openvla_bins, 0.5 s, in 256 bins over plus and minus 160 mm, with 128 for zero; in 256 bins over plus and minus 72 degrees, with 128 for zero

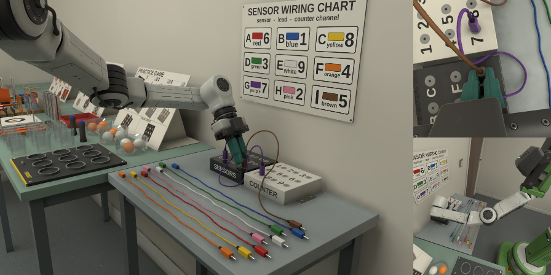R 102 62 1052, 32 93 -19, -80 16 -57, 11. Base. Camera 418, 0 -96 -28

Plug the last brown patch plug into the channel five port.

128 128 128 128 128 128 57 128 128 128
